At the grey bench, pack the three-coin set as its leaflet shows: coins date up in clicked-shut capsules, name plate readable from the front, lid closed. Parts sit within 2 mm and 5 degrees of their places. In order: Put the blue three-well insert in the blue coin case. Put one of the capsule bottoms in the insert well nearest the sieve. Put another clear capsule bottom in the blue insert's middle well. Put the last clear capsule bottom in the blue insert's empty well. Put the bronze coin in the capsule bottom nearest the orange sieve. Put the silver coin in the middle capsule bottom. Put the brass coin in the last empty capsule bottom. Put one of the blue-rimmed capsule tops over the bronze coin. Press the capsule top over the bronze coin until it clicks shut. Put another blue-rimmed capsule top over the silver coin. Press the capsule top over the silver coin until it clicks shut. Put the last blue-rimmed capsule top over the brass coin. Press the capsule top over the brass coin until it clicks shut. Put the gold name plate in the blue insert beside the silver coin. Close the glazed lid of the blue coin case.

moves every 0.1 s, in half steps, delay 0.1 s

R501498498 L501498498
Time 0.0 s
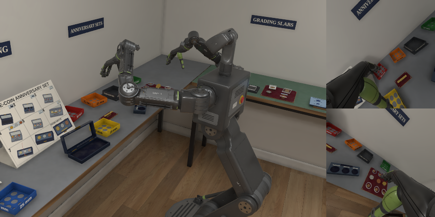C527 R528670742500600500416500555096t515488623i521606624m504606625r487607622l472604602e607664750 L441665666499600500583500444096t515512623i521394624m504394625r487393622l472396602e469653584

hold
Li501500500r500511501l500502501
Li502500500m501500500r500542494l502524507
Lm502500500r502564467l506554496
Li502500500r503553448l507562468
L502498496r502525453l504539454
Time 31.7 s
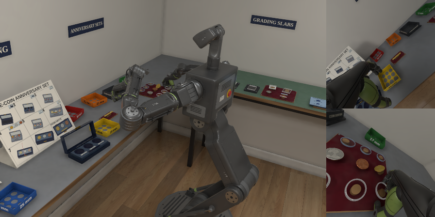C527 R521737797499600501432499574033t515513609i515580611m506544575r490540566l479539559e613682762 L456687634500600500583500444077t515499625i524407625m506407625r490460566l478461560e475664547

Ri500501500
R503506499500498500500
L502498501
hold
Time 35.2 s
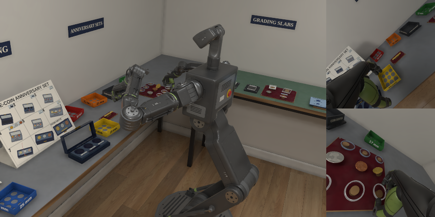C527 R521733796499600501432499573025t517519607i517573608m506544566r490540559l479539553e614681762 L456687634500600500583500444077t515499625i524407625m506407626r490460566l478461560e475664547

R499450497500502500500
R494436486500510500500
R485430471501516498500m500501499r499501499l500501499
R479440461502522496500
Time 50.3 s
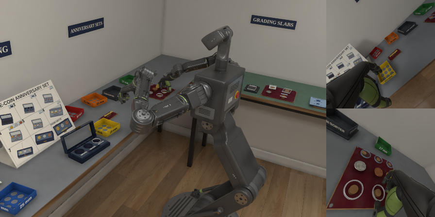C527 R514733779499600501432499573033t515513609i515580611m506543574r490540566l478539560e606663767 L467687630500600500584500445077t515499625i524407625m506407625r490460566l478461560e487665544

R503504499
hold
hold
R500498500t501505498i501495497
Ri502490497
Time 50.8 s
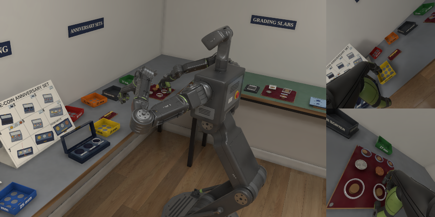C527 R515734779499600501432499573033t515513609i515580611m506543574r490540566l478539560e606663767 L467687630500600500584500445077t515499625i524407625m506407626r490460566l478461560e487665544

hold
Rt500503499i500496499
Rt500501499i500499499
Rt500504499i500497499m500500499r500500499l501500499
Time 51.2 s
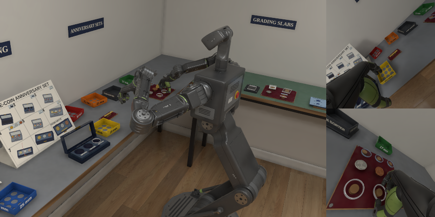C527 R514734779499600501432499573025t516517607i517572608m506543574r490540566l478539560e606663767 L467687630500600500584500445077t515499625i524407625m506407626r490460566l478461560e487665544

Rt501505498i501495498m500500497r500500497l501500497
hold
Rt500502499i501496499m500500497r500500497
Ri500496499m500500497r500500497l500500498
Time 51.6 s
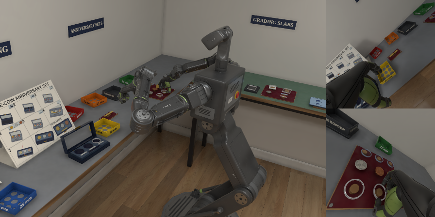C527 R514734779499600501432499573025t517519607i517573608m506544572r490540564l479539557e606663767 L467687630500600500584500445077t515499625i524407625m506407626r490460566l478461560e487665544

Rm500500497
R503496499r500501498l500501498
R503490499
R503480499
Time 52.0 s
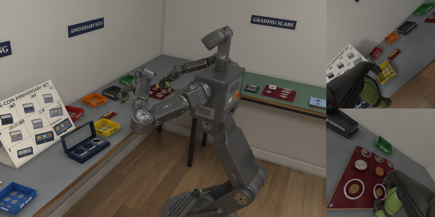C527 R514734779499600501432499573025t517519607i516573608m506544568r490540561l479540555e606663767 L467687630500600500584500445077t515499625i524407625m506407626r490460566l478461560e487665544

R501460498
R500442496500502500500
R493430483503512499500
R484428468504524497500e466472501
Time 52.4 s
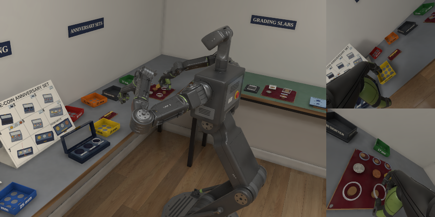C527 R514726779499600501433499574025t517519607i516573608m506543568r490541560l479540555e607661767 L467687630500600500584500445077t515499625i524407625m506407625r490460566l478461560e487665544

R478436458503530495500e443474499
R479448456503534493500e434476495
R477452456502536492500t499502499i501495498m500501499
R477452456501532494500t499503499i501494498m500501498r499501498l500500499
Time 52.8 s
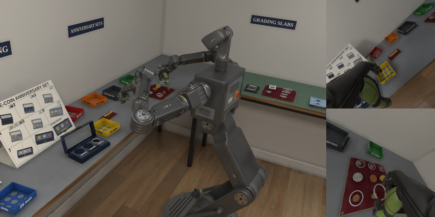C527 R511713772503600503449499586025t517519607i516573608m506543568r490541560l479540554e597655766 L467687630500600500584500445077t515499625i524407625m506407625r490460566l478461560e487665544

R481458462502522496500m500501497l500500498
R487466472502512496500l500501498
R494482484t500501499i501496499m500500499l500500499
Rm500499501r500500501l501500501
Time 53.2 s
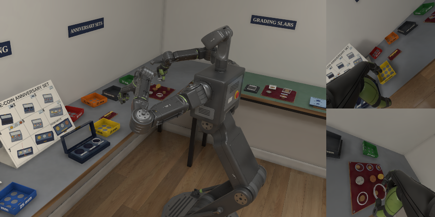C527 R506705764507600503465499594025t516519607i516573608m506545565r490542559l478541553e585651764 L466687630500600500584500445077t515499625i524407625m506407625r490460566l478461560e487665544

Rm500499502
hold
hold
hold
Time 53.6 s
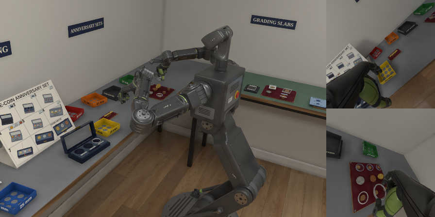C527 R506704763508600503465499594025t516519607i517573608m506544567r490542560l479541554e584651764 L467687630500600500584500445077t515499625i524407625m506407626r490460566l478461560e487665544

hold
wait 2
B500503503
B500509511
B500518522
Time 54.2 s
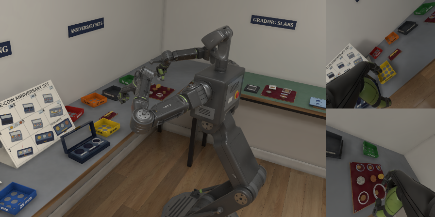C527 R505704763507600503465500594025t516519607i517573608m506544567r490542560l479541554e584651763 L466687629500600499584500446077t515499625i524407625m506407626r490460566l478461560e487665543

B501528534
B500538544
B500546554
B499551561
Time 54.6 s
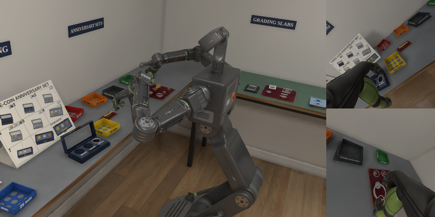C527 R485705742507600504455500589025t516519607i517573608m506544567r490542560l479541554e566651753 L461687605500600499589500455077t515499625i524407625m506407626r490460566l478461560e490664525

B499556567
B498559571
B498560573
B498561574
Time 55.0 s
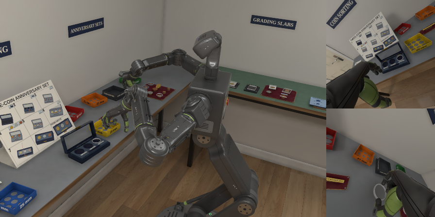C527 R453704699506600505438500578025t516519607i517573608m506544567r490542560l479541554e532651728 L458687559500600500597500474077t515499625i524407625m506407625r490460566l478461560e502665489

B499560571
R504498502 B499557568
B499551562
R504498506499500502500 B499545555
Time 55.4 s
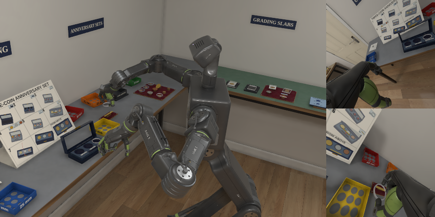C527 R431704647505600507423499563025t516519607i517573608m506544567r490542560l479541554e501651692 L464687512500600500600500495077t515499625i524407625m506407625r490460566l478461560e522665452

B500538545
B500529535
B500520524
B500510513
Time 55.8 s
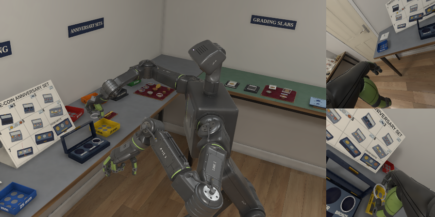C527 R423704615503600507415499553025t516519607i517573608m506544567r490542560l479541554e486651666 L473687485500600500600500507077t515499625i524407625m506407625r490460566l478461560e539665431

hold
hold
hold
hold
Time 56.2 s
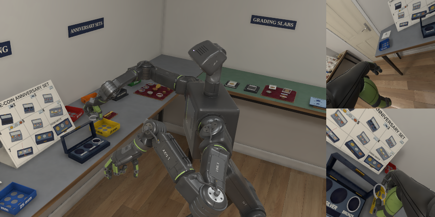C527 R422704613503600507415499552025t516519607i517573608m506544567r490542560l479541554e484651662 L474687483500600500600500509077t515499625i524407625m506407625r490460566l478461560e542665428

hold
hold
hold
hold
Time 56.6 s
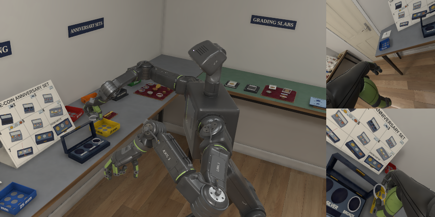C527 R422704612503600507415499552025t516519607i517573608m506544567r490542560l479541554e484651661 L474687482500600500600500509077t515499625i524407625m506407626r490460566l478461560e543665428

R503500499
R509512482500504500500
R514524462501510498500
R518534449504520497500
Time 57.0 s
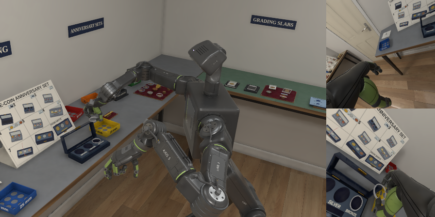C527 R423706610504600507416499554025t516519607i517573608m506544567r490542560l479541554e483652660 L474687483500600500600500509077t515499625i524407625m506407625r490460566l478461560e543665428

R520538441506528496500
R520540441504532495500
R518540444504534495500e466504419 Le500498500
R512546452504530495500e472490420
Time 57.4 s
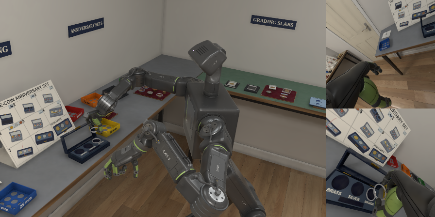C527 R427715597509599509428500570025t516519607i517573608m506544567r490542560l479541554e475656646 L474687482500600500600500509077t515499625i524407625m506407626r490460566l478461560e543665428

R500552462503526495500e477502429
R490546484502516496500t501502499m500500501r500500501
R482534505i500495498m500501500r501500500
R487524514r500500499
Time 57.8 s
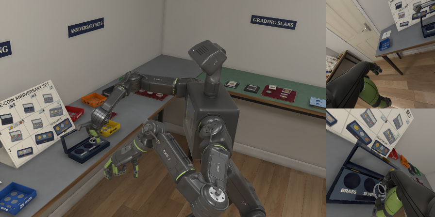C527 R426725591513599510440500580025t517519607i517573608m506544567r490542560l479541554e470656632 L474687482500600500600500509077t515499625i524407625m506407625r490460566l478461560e543664428

R493512510i500496499r500500499
R497502505r499500500
Rm500499501r500500501l500500501
Rt499501499
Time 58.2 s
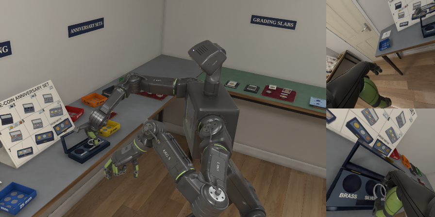C527 R425728592513599510440500580025t517519607i516573608m506545567r490542559l479541554e470658632 L474687483500600500600500509077t515499625i524407625m506407626r490460566l478461560e543664428

hold
hold
hold
hold
hold
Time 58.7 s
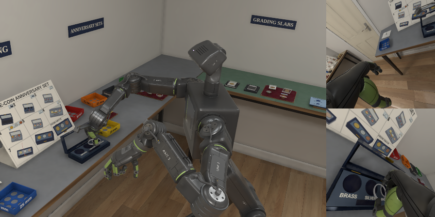C527 R425728592513599510440500580025t517518607i516573608m506544568r490542560l478541555e470658632 L474687482500600500600500509077t515499625i524407625m506407625r490460566l478461560e543664428

R501498503
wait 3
R487508498
R476518495
R479520492
R487514494
